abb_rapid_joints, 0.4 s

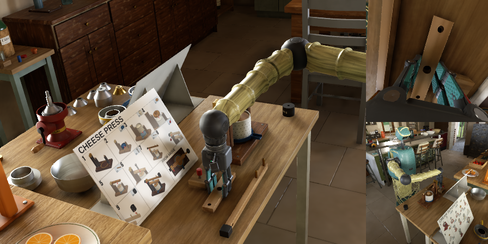R joints 91 13 84 103 89 84 -11, 621 174 783, 0 0 -100, 98 19 0, 36. Torso joints 515. Camera -75 1129 1681, 57 -67 -48, -79 -60 -11
MoveAbsJ [90.7,13.1,83.8,103.0,89.3,83.9,-11.2], vmax, fine, tool0;
g_MoveTo 35.5;
Set_torso [515.2];

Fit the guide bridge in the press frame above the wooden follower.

MoveAbsJ [92.6,13.9,85.6,103.8,91.6,85.6,-11.4], vmax, fine, tool0;
g_MoveTo 24.1;
Set_torso [510.5];
